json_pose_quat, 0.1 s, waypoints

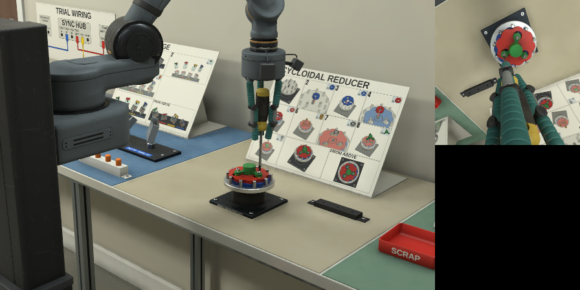R 493 -139 188, 1 0 -100, -32 95 -1, 26. Base. Camera -650 -1079 655, 69 65 -32, 69 -72 1
{"arm": {"position": [0.493, -0.139, 0.188], "rotation": [0.003, -0.161, 0.987, -0.003], "gripper": 0.026}, "base": [0.000, 0.000, 0.000]}

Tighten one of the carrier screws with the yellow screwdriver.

{"arm": {"position": [0.491, -0.135, 0.188], "rotation": [0.000, -0.494, 0.869, -0.006], "gripper": 0.000}, "base": [0.000, 0.001, 0.000]}
